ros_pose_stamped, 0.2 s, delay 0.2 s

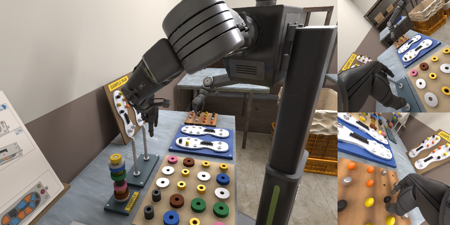R 456 -253 39, 0 0 -100, 26 96 0, 14, tips 12 21 104, 13 58 105, 5 37 62, -8 34 55, -18 33 50. L 263 341 238, 0 0 -100, -54 84 0, 38, tips 13 -5 104, 12 -73 105, 5 -36 63, -9 -33 55, -18 -33 50. Base. Camera -195 779 572, 61 -69 -40, -76 -65 -3
right_pose: {position: {x: 0.4564, y: -0.2532, z: 0.0391}, orientation: {x: 0.133, y: 0.991, z: 0.002, w: 0.000}}
right_gripper: {position: 0.0139}
right_thumb: {thumb_x: 0.0123, thumb_y: 0.0207, thumb_z: 0.1042}
right_index: {index_x: 0.0125, index_y: 0.0580, index_z: 0.1053}
right_middle: {middle_x: 0.0055, middle_y: 0.0365, middle_z: 0.0620}
right_ring: {ring_x: -0.0085, ring_y: 0.0337, ring_z: 0.0553}
right_little: {little_x: -0.0181, little_y: 0.0331, little_z: 0.0497}
left_pose: {position: {x: 0.2633, y: 0.3411, z: 0.2379}, orientation: {x: 0.280, y: -0.960, z: 0.001, w: 0.001}}
left_gripper: {position: 0.0377}
left_thumb: {thumb_x: 0.0126, thumb_y: -0.0046, thumb_z: 0.1043}
left_index: {index_x: 0.0124, index_y: -0.0735, index_z: 0.1052}
left_middle: {middle_x: 0.0055, middle_y: -0.0362, middle_z: 0.0626}
left_ring: {ring_x: -0.0088, ring_y: -0.0334, ring_z: 0.0552}
left_little: {little_x: -0.0183, little_y: -0.0326, little_z: 0.0499}
base: {forward: 0.0000, left: 0.0000, turn_left: 0.000}

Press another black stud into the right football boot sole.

right_pose: {position: {x: 0.4566, y: -0.2521, z: 0.0244}, orientation: {x: 0.133, y: 0.991, z: 0.000, w: 0.001}}
right_gripper: {position: 0.0061}
right_thumb: {thumb_x: 0.0127, thumb_y: 0.0256, thumb_z: 0.1045}
right_index: {index_x: 0.0131, index_y: 0.0520, index_z: 0.1056}
right_middle: {middle_x: 0.0055, middle_y: 0.0366, middle_z: 0.0628}
right_ring: {ring_x: -0.0085, ring_y: 0.0337, ring_z: 0.0561}
right_little: {little_x: -0.0178, little_y: 0.0331, little_z: 0.0498}
left_pose: {position: {x: 0.2636, y: 0.3411, z: 0.2378}, orientation: {x: 0.280, y: -0.960, z: 0.001, w: 0.001}}
left_gripper: {position: 0.0375}
left_thumb: {thumb_x: 0.0122, thumb_y: -0.0039, thumb_z: 0.1043}
left_index: {index_x: 0.0122, index_y: -0.0742, index_z: 0.1053}
left_middle: {middle_x: 0.0055, middle_y: -0.0362, middle_z: 0.0627}
left_ring: {ring_x: -0.0088, ring_y: -0.0334, ring_z: 0.0553}
left_little: {little_x: -0.0181, little_y: -0.0326, little_z: 0.0500}
